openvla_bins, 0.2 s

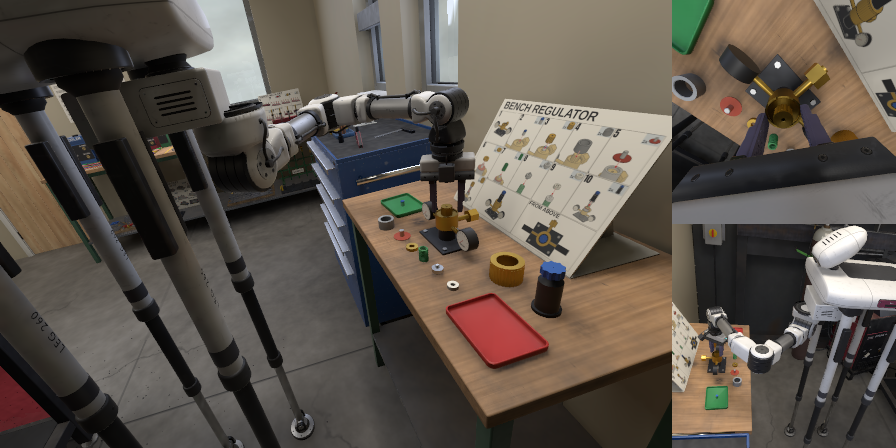R 261 -42 731, 16 87 46, 93 1 -36, 45. Base. Camera 1282, -17 -87 -46

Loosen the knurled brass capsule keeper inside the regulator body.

128 128 128 141 200 164 105 128 128 128
